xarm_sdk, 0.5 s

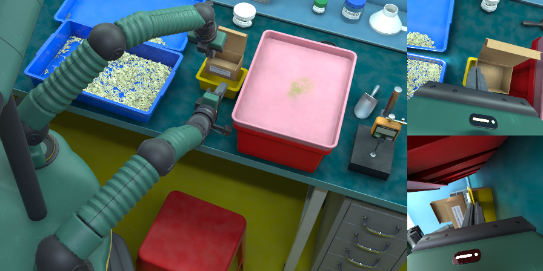R 671 311 60, 67 72 -20, -13 -14 -98, 3. L 658 401 132, 28 30 -91, 73 -68 0, 2. Base. Camera 89 -824 1450, 26 55 -79, 93 -35 6
right.set_servo_cartesian([671.0, 311.0, 60.1, -101.4, 0.0, -42.8])
right.set_gripper_position(27)
left.set_servo_cartesian([658.4, 400.8, 132.4, 179.8, -23.9, 47.3])
left.set_gripper_position(14)
base.move(0.0, 0.0, 0.0)

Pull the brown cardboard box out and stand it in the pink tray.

right.set_servo_cartesian([670.6, 310.7, 58.2, -101.9, 0.1, -42.8])
right.set_gripper_position(189)
left.set_servo_cartesian([659.3, 401.0, 165.3, 179.8, -23.9, 47.3])
left.set_gripper_position(3)
